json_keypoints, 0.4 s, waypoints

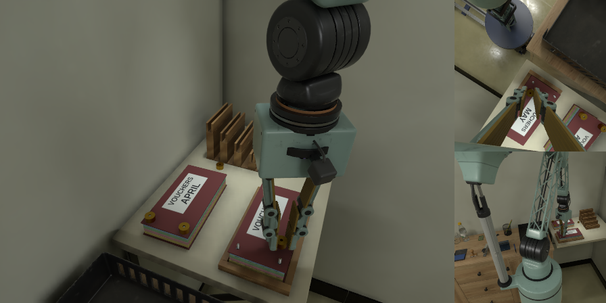R 471 -304 89, 0 -1 -100, 90 44 0, 20. Camera 423 61 510, 33 -76 -57, -92 -40 1
{"arm": {"points": [470.3, -302.5, 209.4, 452.6, -312.6, 89.4, 488.9, -294.6, 89.3]}}

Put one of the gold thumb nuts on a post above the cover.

{"arm": {"points": [463.8, -278.0, 207.6, 453.2, -289.2, 87.5, 475.1, -266.3, 87.6]}}
